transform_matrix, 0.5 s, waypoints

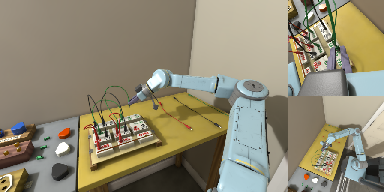R 568 37 132, 30 75 -59, 93 -37 0, 10. Camera 0 198 426, 84 -35 -41, -39 -92 -4
matrix: 0.216 0.928 0.303 0.568 0.544 -0.372 0.752 0.037 0.811 0.002 -0.585 0.132; gripper: 0.010

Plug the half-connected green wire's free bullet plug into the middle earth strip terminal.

matrix: 0.235 0.907 0.349 0.564 0.510 -0.420 0.751 0.046 0.828 0.002 -0.561 0.122; gripper: 0.000
